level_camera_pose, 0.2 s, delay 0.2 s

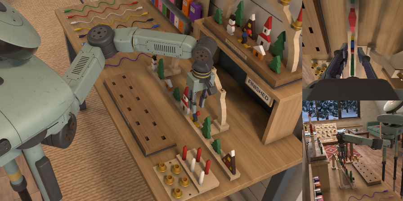R 175 889 914, 0 100 0, 90 0 43, 28. Base. Camera 1004, 0 69 72, 100 -1 0
R544722478500600500590500543028 B500500500

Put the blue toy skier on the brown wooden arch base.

R544734478500600500590500543019
